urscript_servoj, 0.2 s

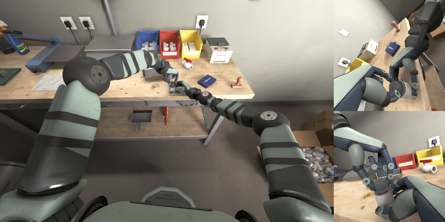R joints 85 21 58 61 -23 -8 -13, 674 20 930, 3 93 -38, 98 4 18, 32, tips 13 15 104, 18 60 105, 4 60 105, -10 57 102. L joints 118 1 27 57 1 -31 -43, 673 24 974, 5 0 -100, -69 73 -3, 10, tips 18 -24 105, 18 -55 105, 5 -38 53, -8 -36 47. Torso joints 701. Camera 130 6 1426, 61 5 -79, 8 -100 0
servoj([1.4826, 0.3663, 1.0104, 1.0725, -0.4026, -0.1405, -0.2215]) # right
rq_move(152) # right
set_thumb([0.013, 0.015, 0.104]) # right
set_index([0.018, 0.060, 0.105]) # right
set_middle([0.004, 0.060, 0.105]) # right
set_ring([-0.010, 0.057, 0.102]) # right
servoj([2.0552, 0.0149, 0.4708, 1.0034, 0.0229, -0.5324, -0.7476]) # left
rq_move(223) # left
set_thumb([0.018, -0.024, 0.105]) # left
set_index([0.018, -0.055, 0.105]) # left
set_middle([0.005, -0.038, 0.053]) # left
set_ring([-0.008, -0.036, 0.047]) # left
set_torso([0.701])

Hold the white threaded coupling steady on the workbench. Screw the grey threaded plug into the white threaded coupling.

servoj([1.4813, 0.3650, 1.0113, 1.0681, -0.4020, -0.1422, -0.2196]) # right
rq_move(200) # right
set_thumb([0.014, 0.040, 0.097]) # right
set_index([0.017, 0.047, 0.102]) # right
set_middle([0.003, 0.052, 0.102]) # right
set_ring([-0.010, 0.054, 0.101]) # right
servoj([2.0506, 0.0136, 0.4693, 1.0010, 0.0231, -0.5319, -0.7481]) # left
rq_move(255) # left
set_thumb([0.020, -0.047, 0.096]) # left
set_index([0.017, -0.033, 0.095]) # left
set_ring([-0.008, -0.035, 0.048]) # left
